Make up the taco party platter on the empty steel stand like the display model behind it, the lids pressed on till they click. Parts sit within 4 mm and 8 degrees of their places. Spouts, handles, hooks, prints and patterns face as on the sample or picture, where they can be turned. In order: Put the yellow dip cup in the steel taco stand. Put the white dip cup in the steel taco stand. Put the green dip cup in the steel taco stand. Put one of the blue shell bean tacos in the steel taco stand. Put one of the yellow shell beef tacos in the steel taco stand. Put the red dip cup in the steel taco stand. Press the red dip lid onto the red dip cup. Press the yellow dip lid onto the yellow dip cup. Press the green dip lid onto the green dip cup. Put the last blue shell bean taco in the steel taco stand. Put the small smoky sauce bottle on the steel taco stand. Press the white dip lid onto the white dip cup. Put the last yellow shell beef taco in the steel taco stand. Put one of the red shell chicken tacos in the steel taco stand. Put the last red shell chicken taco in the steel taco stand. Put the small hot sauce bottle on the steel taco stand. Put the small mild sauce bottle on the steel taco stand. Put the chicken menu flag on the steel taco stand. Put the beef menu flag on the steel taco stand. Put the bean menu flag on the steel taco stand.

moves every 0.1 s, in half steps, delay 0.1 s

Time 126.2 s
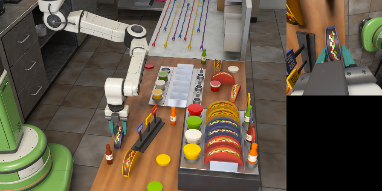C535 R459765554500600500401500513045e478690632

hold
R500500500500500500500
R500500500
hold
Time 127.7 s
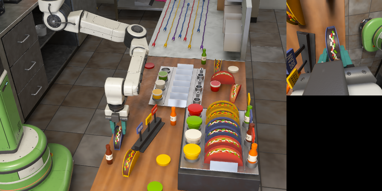C535 R459765554500600500401500513037e478690633

R502476505500502500500
R514468520500510500500
R527466537500518500500
R545464558500528500500
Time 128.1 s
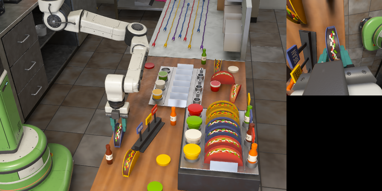C535 R461760557500600500402500518037e480686638

R559466575500538500500e510466586
R569470589500544500500e505462595
R573472595500546500500e499464601
R575474596500548500500
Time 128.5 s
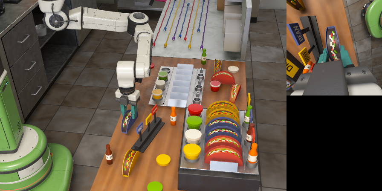C535 R474753574500600500411500545037e481679658

R577478596502548501500
R576478598502548501500
R576480598500548500500e478476583
R576480598500548500500e476476576
